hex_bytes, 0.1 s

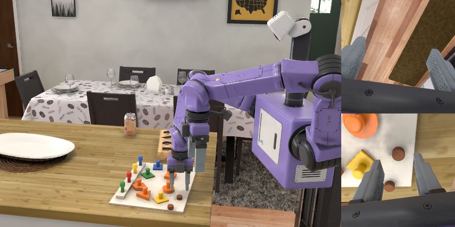R 46 693 1323, 0 100 0, 100 0 -2, 47. L 82 454 1029, 0 100 0, 13 0 -99, 94. Base. Camera 757, 1 29 96, 100 -2 0

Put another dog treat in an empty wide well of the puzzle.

8067FF86E80E7FE800A49800800800800800800000800800800
